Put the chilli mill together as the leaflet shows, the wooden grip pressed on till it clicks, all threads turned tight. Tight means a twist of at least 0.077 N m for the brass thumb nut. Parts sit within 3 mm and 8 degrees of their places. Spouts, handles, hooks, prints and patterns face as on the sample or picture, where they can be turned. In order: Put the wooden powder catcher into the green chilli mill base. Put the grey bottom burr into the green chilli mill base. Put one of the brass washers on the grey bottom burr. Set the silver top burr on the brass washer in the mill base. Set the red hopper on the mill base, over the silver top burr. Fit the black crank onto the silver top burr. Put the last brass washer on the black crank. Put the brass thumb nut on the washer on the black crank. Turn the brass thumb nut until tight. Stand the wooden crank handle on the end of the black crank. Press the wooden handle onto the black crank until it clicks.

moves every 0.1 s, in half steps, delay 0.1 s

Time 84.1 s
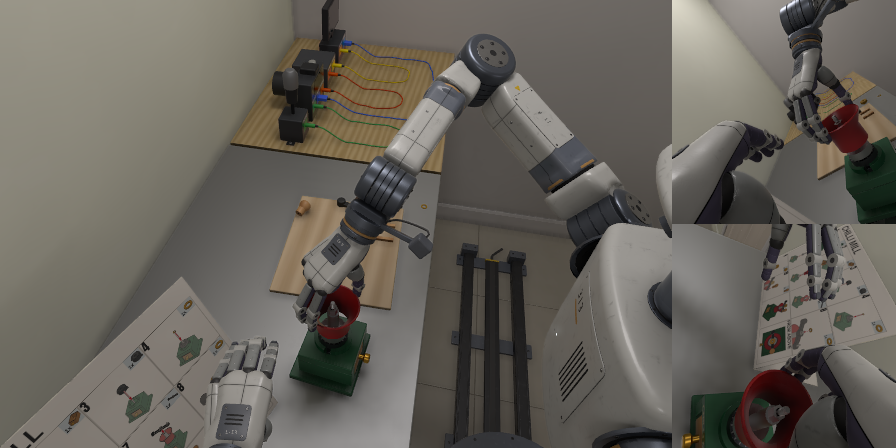C546 R500664362500600500419500441081t515501624i524598625m506595625r490543556l478542551e564604446 L476656323504582557495557418096t515512623i521394624m504394625r487393622l472396602e523666225

Rt502516501
hold
hold
R500500500498500500500
R500504500
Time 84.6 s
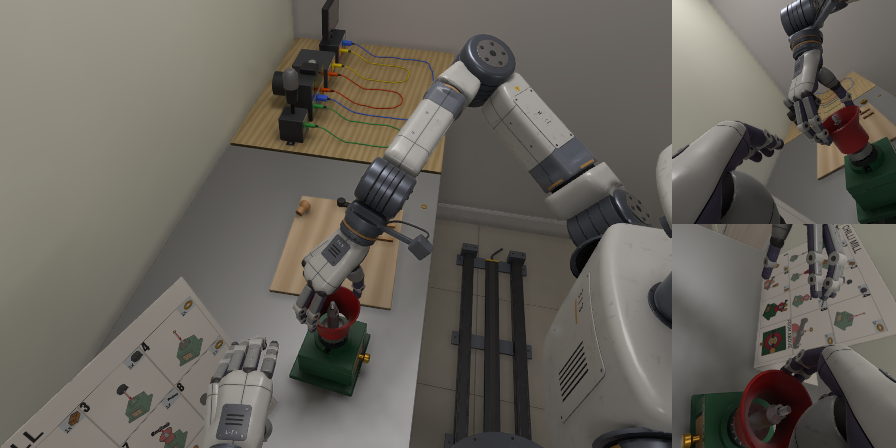C546 R500664362500600500419500441081t515500624i524598625m506595625r490543556l478542551e564604446 L476656323504582557495557418096t515512623i521394624m504394625r487393622l472396602e523666225

R502512502
R502520502
R500524500
R500526500
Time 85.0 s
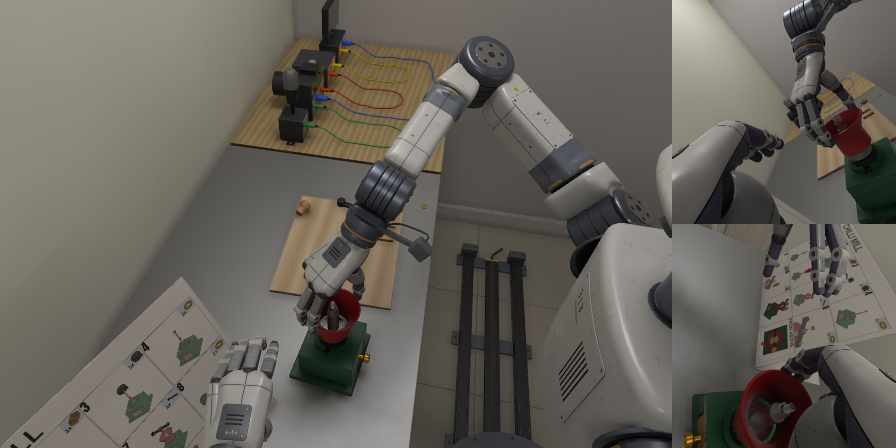C546 R500666362500600499419499441081t515500624i524598625m506595625r490543556l478542551e564606446 L476656323504582557495557418096t515512623i521394624m504394625r487393622l472396602e523666225

R500526500
R500524500
R500514500
hold
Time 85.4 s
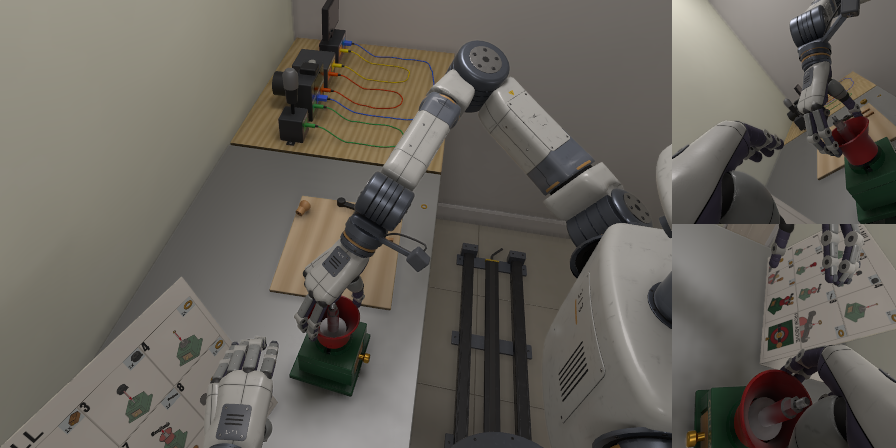C546 R500672362500600499419499441081t516500624i524598625m506595625r490543556l478542551e562608446 L476656323504582557495557418096t515512623i521394624m504394625r487393622l472396602e523666225

hold
Rt500513501i499492502m500495500
Rt500504500i500497500m500498500
Rt500499500i500501500m500501500
Rt500497500i500503500m500503500
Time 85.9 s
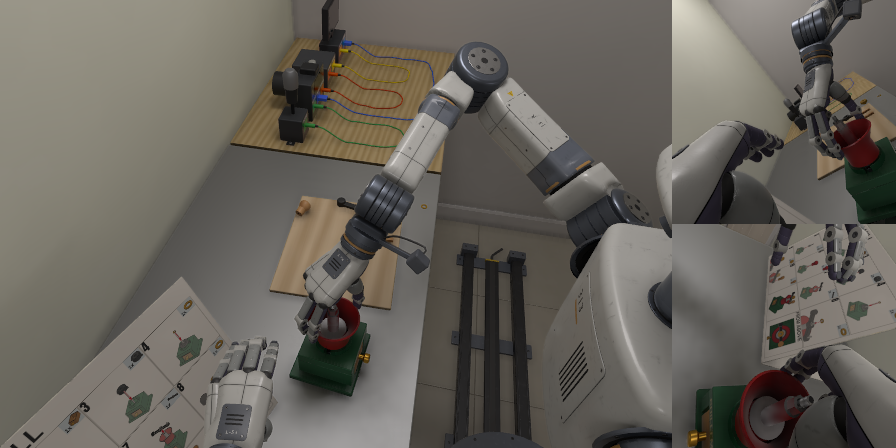C546 R500672362500600499419499441082t515500624i524598625m506595625r490543556l478542551e562608446 L476656323504582557495557418096t515512623i521394624m504394625r487393622l472396602e523666225

Rt500496500i500505500m500505500
Rt500488498i500507499m500512500r500498504l500499502
Rt500491498m500512499r500499503l501498505
Rt500494499i499502499m500506499r500498507l500499504
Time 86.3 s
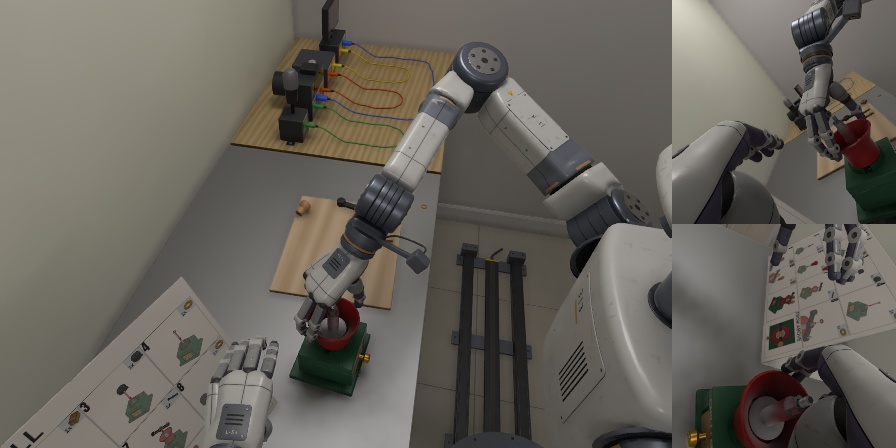C546 R500672362500600499419499441096t515490623i525606624m506605626r490542558l478541553e563608446 L476656323504582557495557418096t515512623i521394624m504394625r487393622l472396602e523666225

Rt500499500i499499500m500500499r500500504
Rm500498500r500500504l500500502
Rr500500502
Rr500500502l501500502
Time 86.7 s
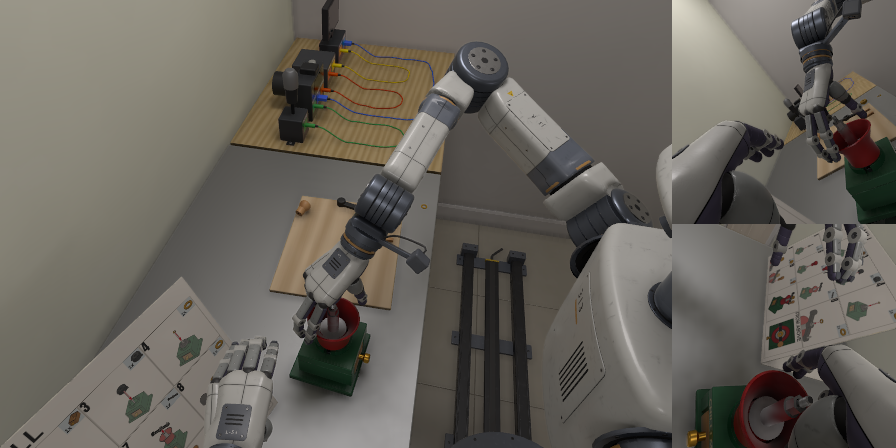C546 R500672362500600499419499441096t515488623i524606624m506607625r490541564l478540557e563608446 L476656323504582557495557418096t515512623i521394624m504394625r487393622l472396602e523666225

Rr500500502
Rl501500501
Rr500499501l500500501
Rl500499501
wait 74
R497500505
R484498523500496500500
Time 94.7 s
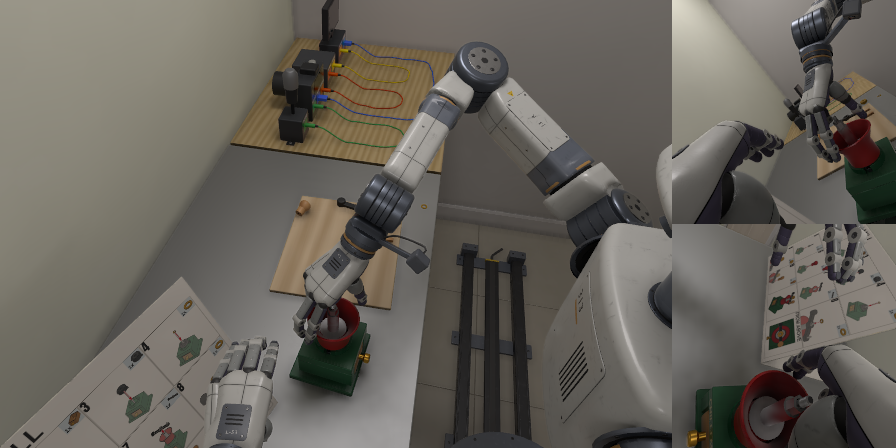C546 R500672362500600499419499441096t515488623i524606624m506607625r490540566l478539559e563608447 L476656323504582557495557418096t515512623i521394624m504394625r487393622l472396602e523666225

R471498545500492500500
R464500573500490500500e524528533
R467506595500488500500t500511502i500492502m500493501e533536539
R480512609500486500500t500517501i500483501m500487500e544542545
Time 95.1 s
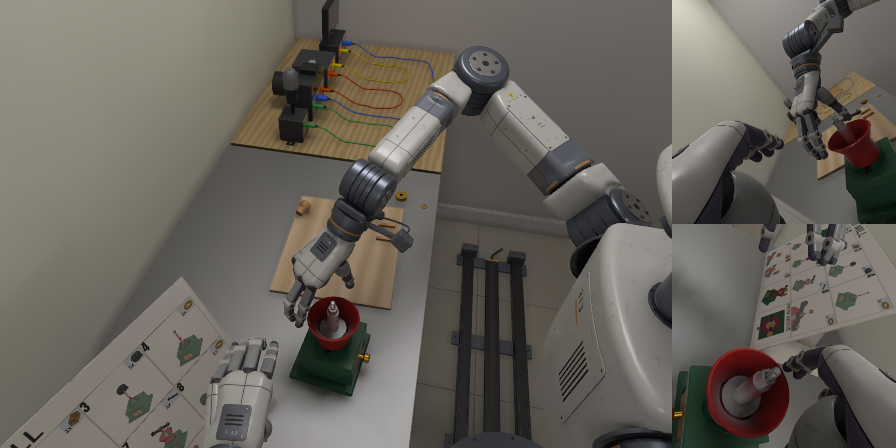C546 R494671373500600499423499437096t515488623i524605624m506606625r490540566l478539559e565612450 L476656323504582557495557418096t515512623i521394624m504394625r487393622l472396602e523666225

R494518610500484500500t500515501i500485501m500488500e548546545
R504520611500484500500t500511500i500489500m500488500e554546544
R514522607500484500500t500513500i500488500m500488500e555546539
R524526607502484500500t500514500i500489500m500488500e559540535
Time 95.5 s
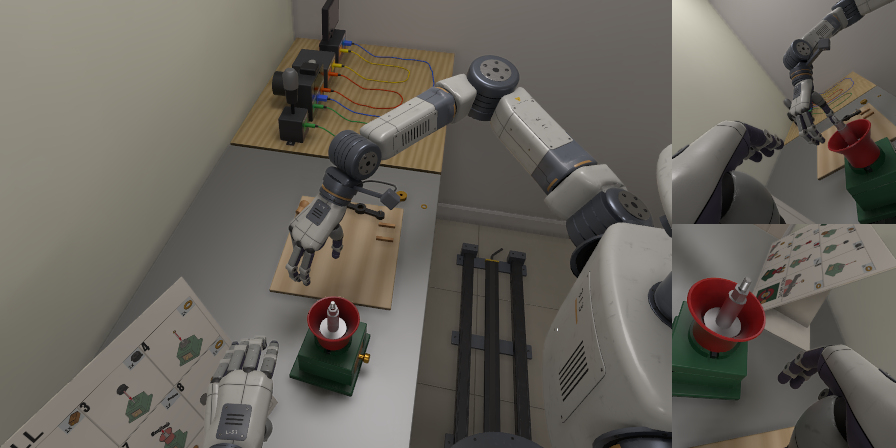C546 R493675396500600499430499429067t515507624i524587626m506590625r490540566l478539559e575621459 L476656323504582557495557418096t515512623i521394624m504394625r487393622l472396602e523666225

R528526605502484500500i500489500m500488500e560534530
R534526604502484500500t500503500i500495500m500495500e555534525
R536526603500484500500t500502500i500497500m500495500e554530521
R538528603500484500500t500500499i500498500m500499500e554522517
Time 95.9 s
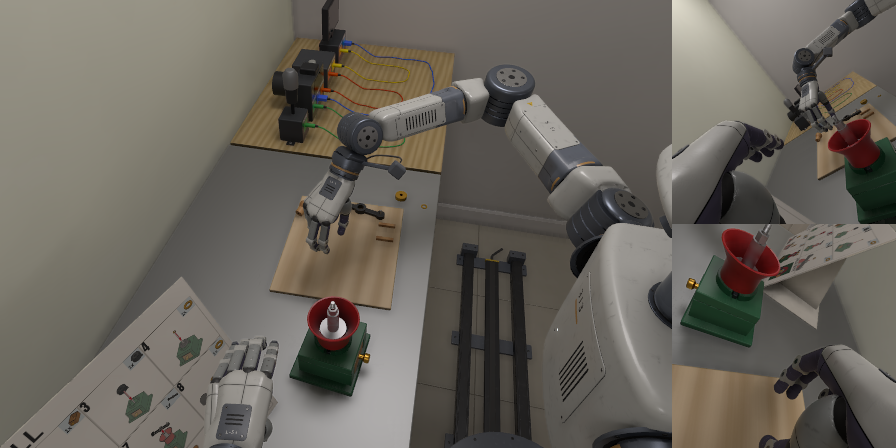C546 R499680417500600500438500421044t515518624i524575626m506578625r490540566l478539559e587629466 L476656323504582557495557418096t515512623i521394624m504394625r487393622l472396602e523666225

R540530603500484500500t500506499i500496499m500496499r500500499l501500499
R539528601502484500500t500502500i500499500m500499500r500500501l501500500
R539526599502486500500t500506499i500497499m500496499r500500499l501500499
R537526601502486500500t500498500i500502500m500499500r500500501l500500501
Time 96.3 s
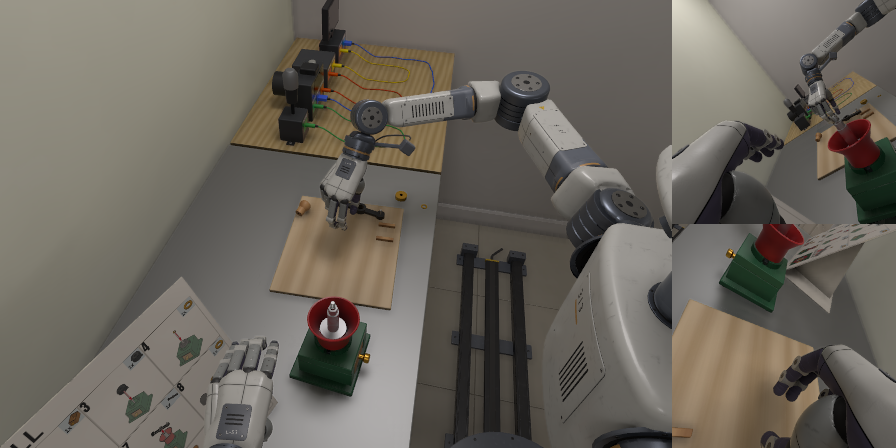C546 R509687441500600500448500414036t515522624i524572625m506575625r490540566l479539559e599635469 L476656323504582557495557418096t515512623i521394624m504394625r487393622l472396602e523666225

R537524599500486500500
R531520586500486500500t500496501m500501501
R522514567502490500500e502498500
R510506535502494500500
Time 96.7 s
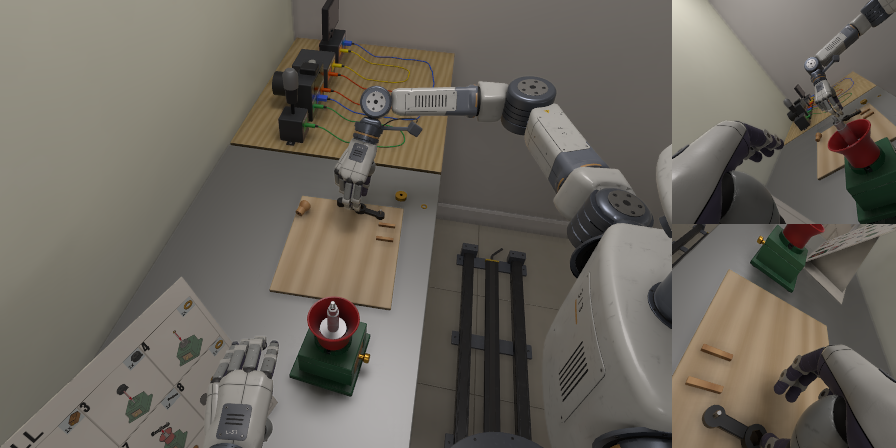C546 R515691458499600499456499410040t515519624i524574625m506574625r490540566l479539560e602637470 L476656323504582557495557418096t515512623i521394624m504394625r487393622l472396602e523666225

R502502512
hold
R500500500
hold
hold
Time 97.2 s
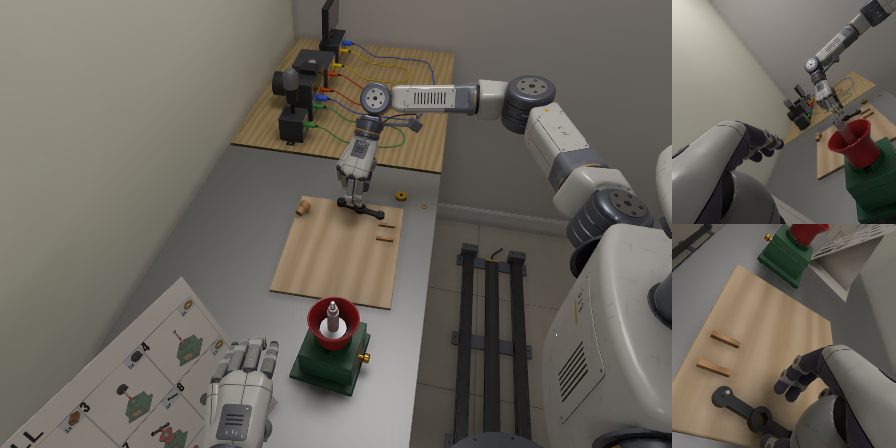C546 R516691461500600500457500410040t515519624i524574625m506575625r490540566l478539560e602636470 L476656323504582557495557418096t515512623i521394624m504394625r487393622l472396602e523666225

R500516498
R500532498
R502536498
R502530500
R502524500
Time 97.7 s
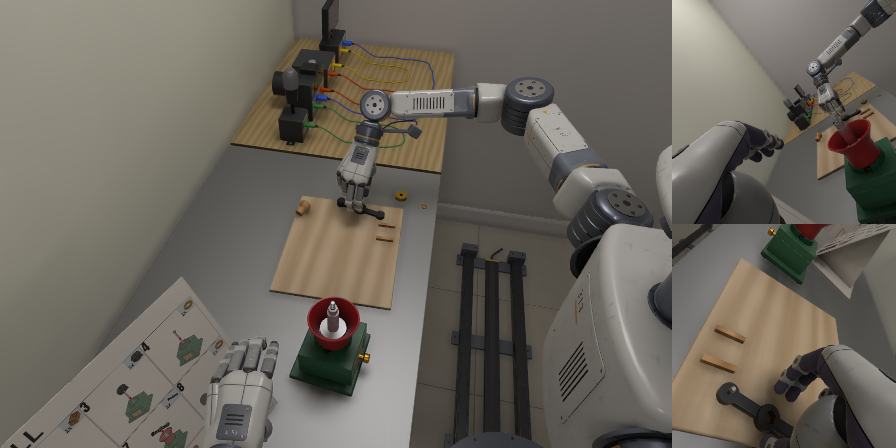C546 R516697460500600500457500410040t515519624i524574625m506575625r490540566l478539560e602638470 L476656323504582557495557418096t515512623i521394624m504394625r487393622l472396602e523666225

R500522500t500506500i500496500m500495500
R498514500
Rt500505500i500496500m500495500
R500502500t500504500i500496500m500495500
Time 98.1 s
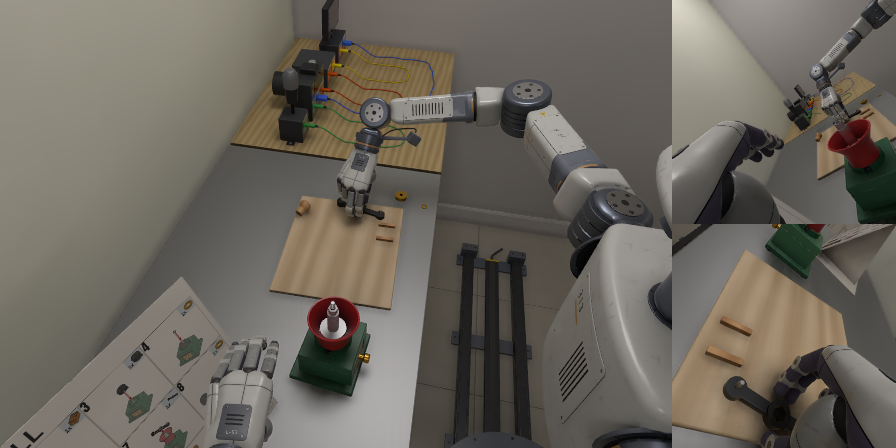C546 R516701460500600500457500410032t515524624i524571625m506570625r490540566l478539560e601639470 L476656323504582557495557418096t515512623i521394624m504394625r487393622l472396602e523666225

Rt500504500i500496500m500495500
Rt500504500i500496500m500494500
R500500500t500505500i500496500m500494500
R500498500t500505500i500496501m500497500
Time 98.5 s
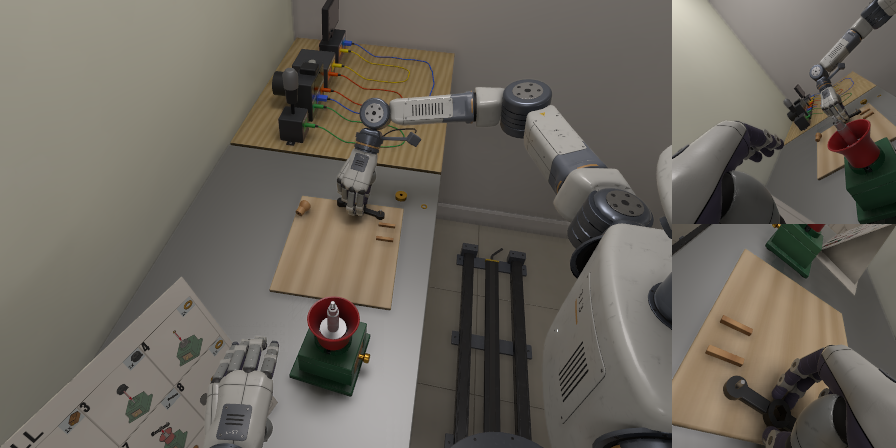C546 R516701460499600500457500410024t515526625i524566625m506564626r490540566l478539560e601639470 L476656323504582557495557418096t515512623i521394624m504394625r487393622l472396602e523666225

R500494500t500500499i500496500m500500499
R500486500t500503499i500499500m500497499
R500478500t500511497i499497498m500493497r500500498l500500499
R500482500t501519495i499494498m500491497r500500497l501500497
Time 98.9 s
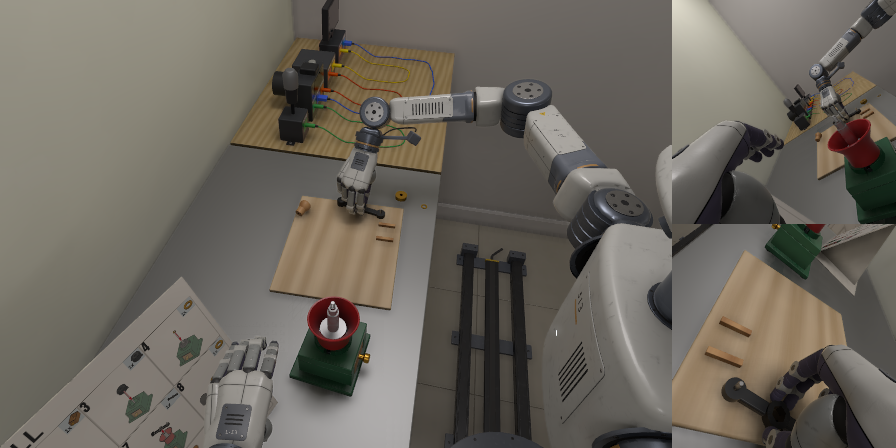C546 R516699460500600500457500410022t515526625i524564626m506563626r490540566l478539560e602638470 L476656323504582557495557418096t515512623i521394624m504394625r487393622l472396602e523666225

Rr500500497
Rt501519495i499492498m499490497r500500497l501501497
Rt501520494i499491497m499489495r500500497
Rt502522493i498489497m499487495r500500497l501500498
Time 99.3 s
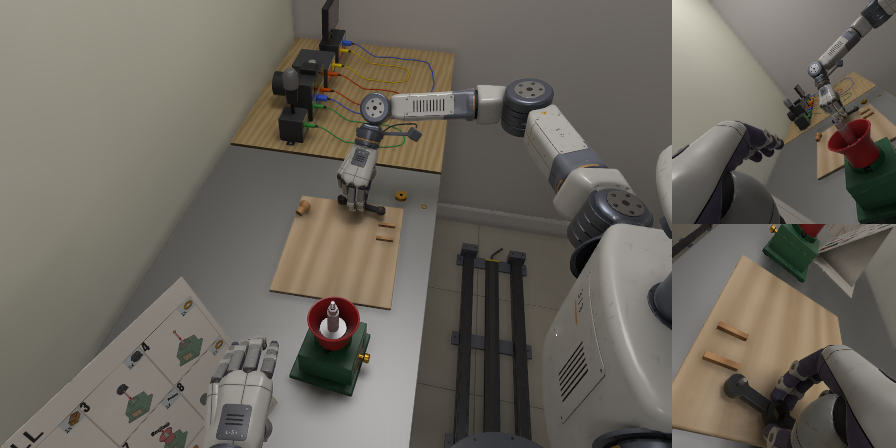C546 R516697460500600500457500410019t515529624i524564625m506563626r490540563l479540556e602638470 L476656323504582557495557418096t515512623i521394624m504394625r487393622l472396602e523666225

R499494494500498500500r500500497l500500498
R497486482500492500500i498490497m500488495l500500498
R492476463500482500500r500501497l500500498
R488468441500470500500
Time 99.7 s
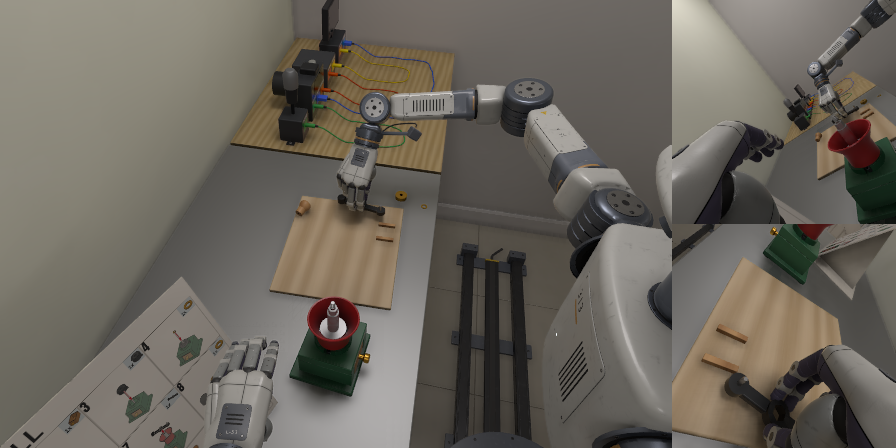C546 R516696459500600500459500409019t516529624i523563625m506562626r490540560l479540554e601638470 L476656323504582557495557418096t515512623i521394624m504394625r487393622l472396602e523666225

R485462425500462500500t501522493r500501498l500501498e462484492
R484460419500460502500e452478490
R484458419498460502500
R485458421498460500500r500501499l500501499
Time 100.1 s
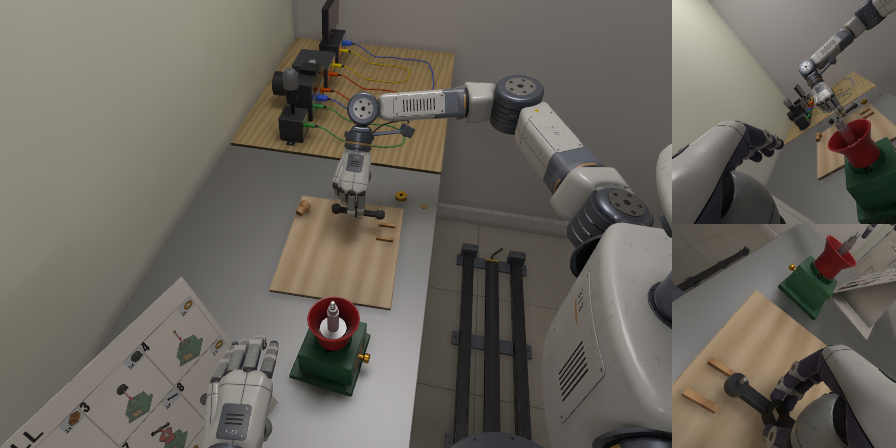C546 R513689445499600500483500402019t516529625i523563625m507562626r490541557l478541551e594635468 L476656323504582557495557418096t515512623i521394624m504394625r487393622l472396602e523666225

R485456421498458500500
R485456421500458500500
R487456421500460500500r499501499e441480475
R487454421498460500500e440474472
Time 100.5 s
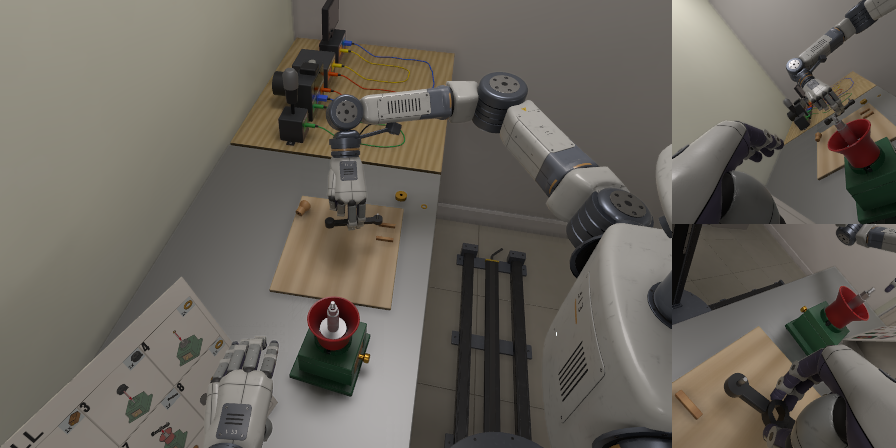C546 R510680429498600499512499401019t516529625i523563625m507562626r490542556l478542551e583632465 L476656323504582557495557418096t515512623i521394624m504394625r487393622l472396602e523666225

R487454423498460500500e440474468
R487454423498458500500e441474463
R487456421498458500500
R487456423498460500500
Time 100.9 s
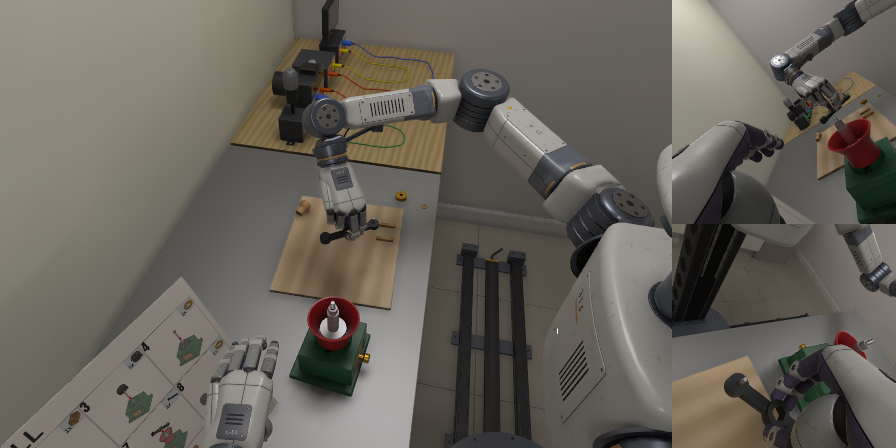C546 R507670411498600498543499410019t516529625i523563625m507562626r490543556l478542551e567626456 L476657323504582557495557418096t515512623i521394624m504394625r487393622l472396602e523666225

R487454421498460500500
R489458421498460500500
R488460417498460500500e439472437
R488462417498460500500
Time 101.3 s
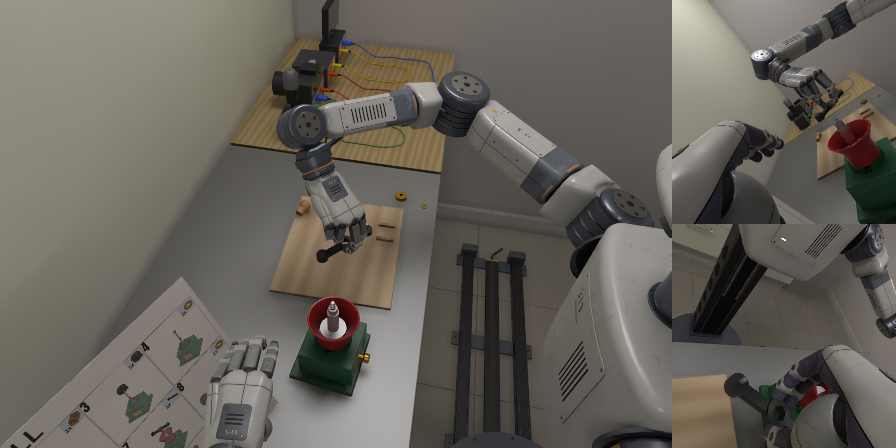C546 R504661394499600496567498426019t516529625i523563625m507562626r490543556l478542551e555622445 L476656323504582557495557418096t515512623i521394624m504394625r487393622l472396602e523666225

R486464417498458500500
R488470415498458500500
R486482415500460500500e447484416
R485490413500460500500
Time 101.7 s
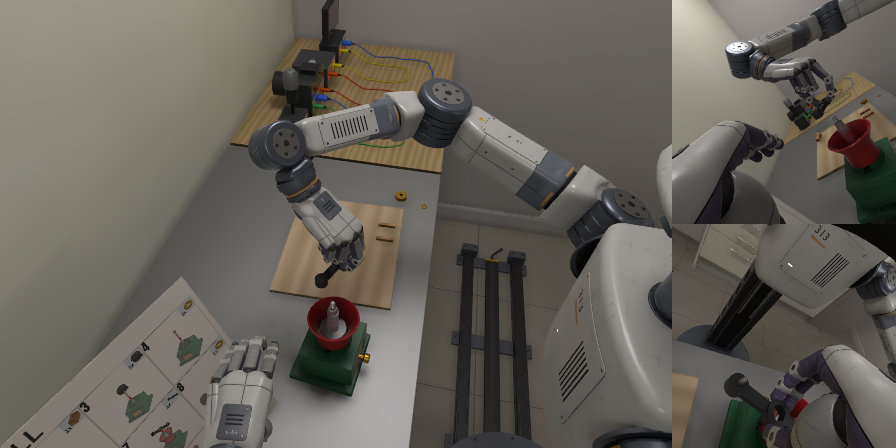C546 R501654377500600495586497449019t516529625i523563625m507562626r490543556l478542551e543618429 L476656323504582557495557418096t515512623i521394624m504394625r487393622l472396602e523666225

R487500425498466500500
R492510442498474500500
R495512468500484500500
R498508488
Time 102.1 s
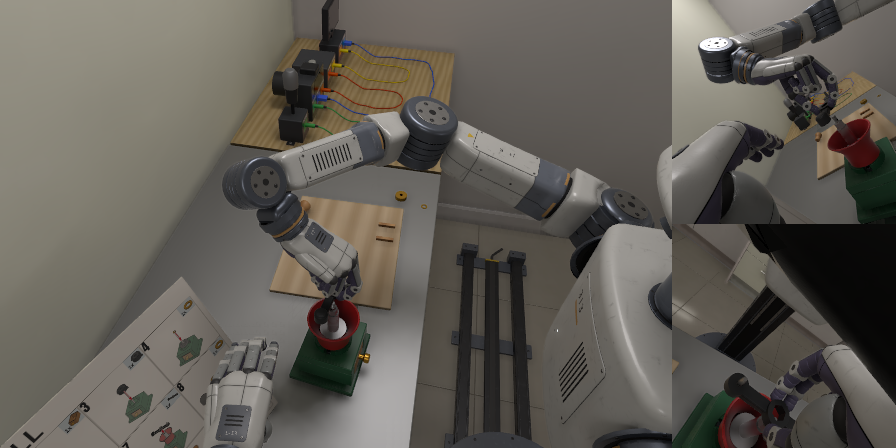C546 R499655363502600495595497469019t516529625i523563625m507562626r490543556l478542551e536619416 L476656322504582557495557418096t515512623i521394624m504394625r487393622l472396602e523666225

hold
hold
hold
R502500498496484503500e499494494
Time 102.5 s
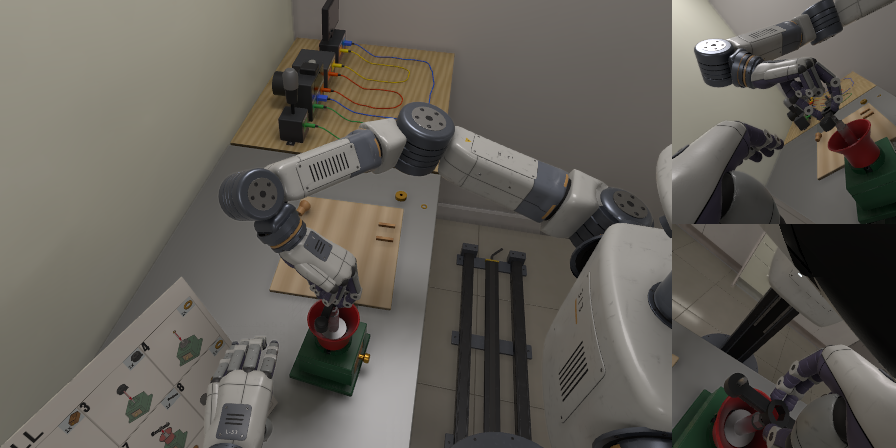C546 R499655362502600495596497471019t516529625i523563625m507562626r490543556l478542551e536619416 L476656323504582557495557418096t515512623i521394624m504394625r487393622l472396602e523666225

R502502498497472505500e500480486
R502510498499476504500
R502516500
R500520502
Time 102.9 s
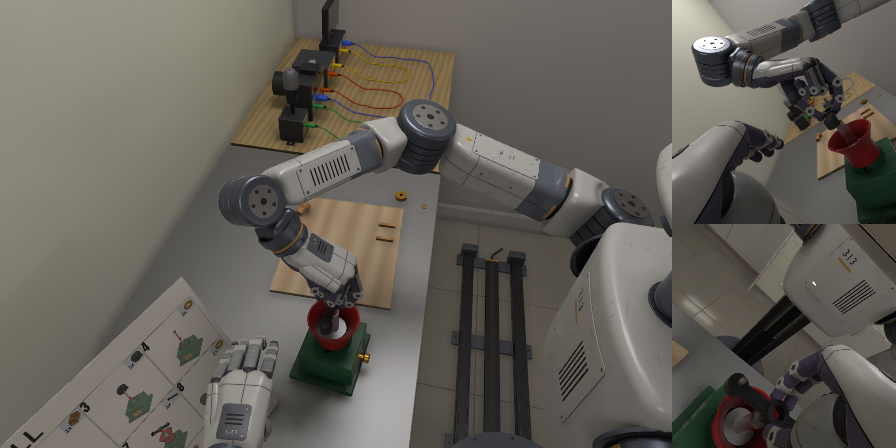C546 R499657362500600494599499484019t516529625i523563625m507562626r490543556l478542551e536617414 L476656323504582557495557418096t515512623i521394624m504394625r487393622l472396602e523666225

R498520502e503502504
R500520500
R502516500
R500510500
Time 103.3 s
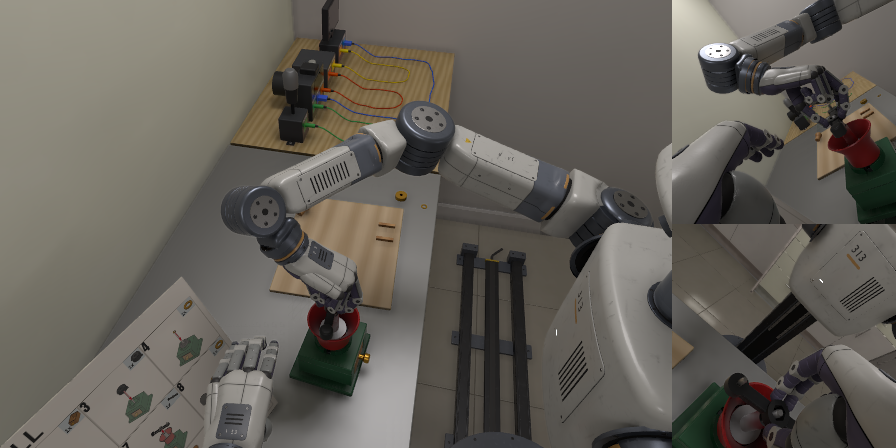C546 R499661362500600493599499485019t516529625i523563625m507562626r490543556l478542551e536618415 L476656323504582557495557418096t515512623i521394624m504394625r487393622l472396602e523666225

hold
hold
hold
R500502500500506500500
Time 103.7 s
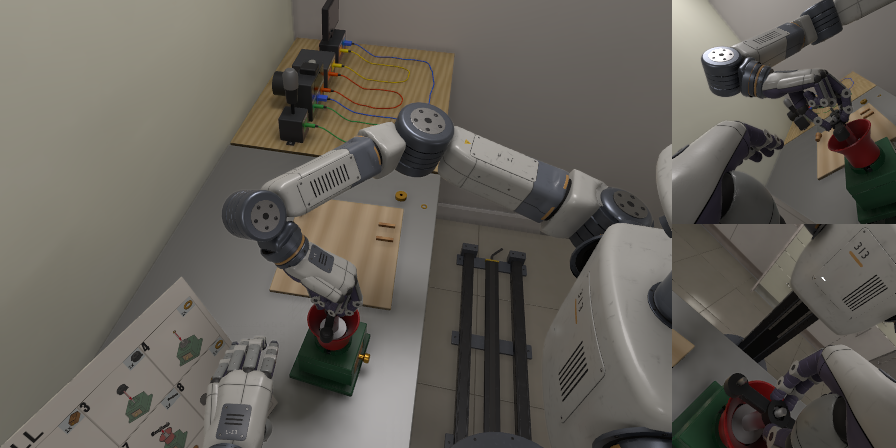C546 R499662362500600493599499484019t516529625i523563625m507562626r490543556l478542551e535619415 L476656323504582557495557418096t515512623i521394624m504394625r487393622l472396602e523666225

R500506500500514500500
R500508502498518500500
R500506500498516500500
R500504500500510500500
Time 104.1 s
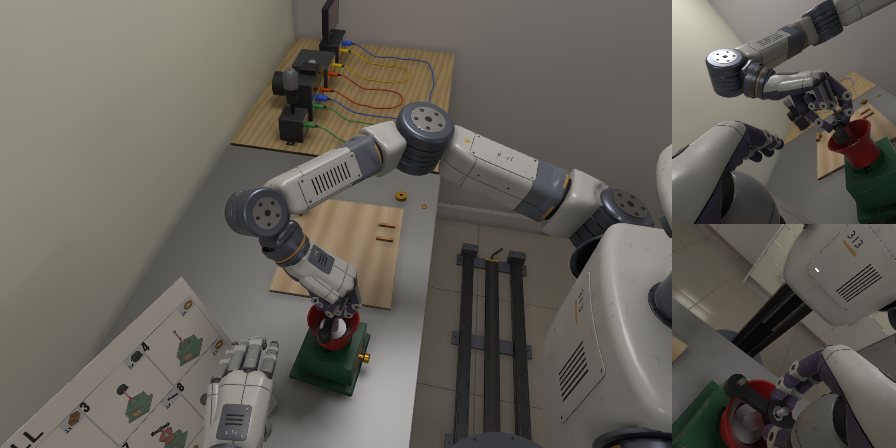C546 R499663362499600493597499475019t516529625i523563625m507562626r490543556l478542551e536620417 L476656323504582557495557418096t515512623i521394624m504394625r487393622l472396602e523666225

hold
hold
Rt500517495i499492497m499491496
R500498500t500506499i500497499m500497499
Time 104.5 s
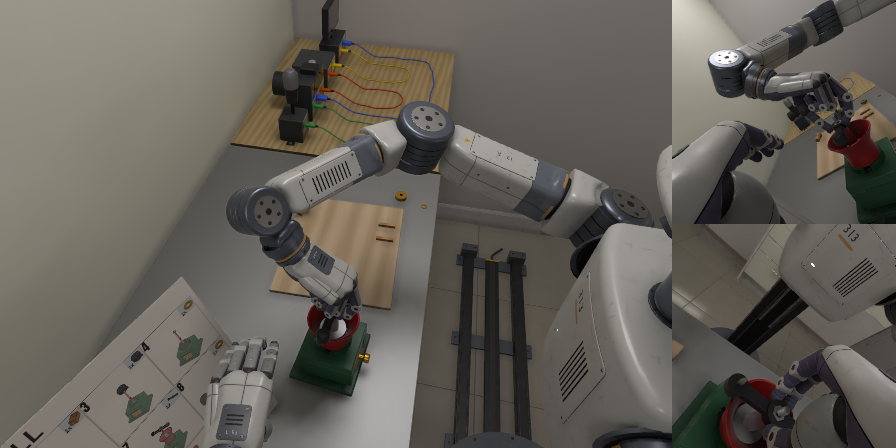C546 R499664362499600493596499473019t516529625i523563625m507562626r490543556l478542551e536620418 L476656323504582557495557418096t515512623i521394624m504394625r487393622l472396602e523666225

Rt500499500i500501500m500501500
R500496500t500497500i500503500m500503500
R500484500t500496500i499505500m500505500
R500472500t500490499i500512500m500513499r500500503l500499504
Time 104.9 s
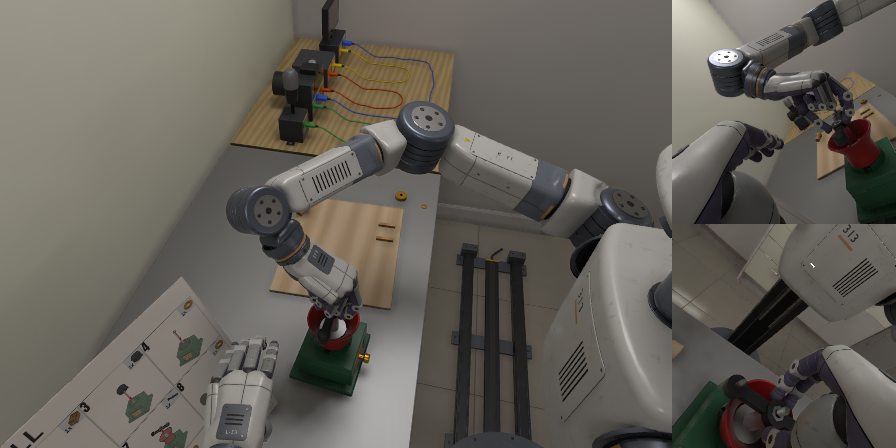C546 R499662362499600493596499473026t515525625i524566625m506566626r490543556l478542551e536619418 L476656323504582557495557418096t515512623i521394624m504394625r487393622l472396602e523666225

R502466500t500493499i500508500m500510499r500499503l500499503
R502468500t500496500m500505500r500498507l501498506e503480495
R500480500r500499504l500500503
Rt500501500m500499500r500500504l500501503
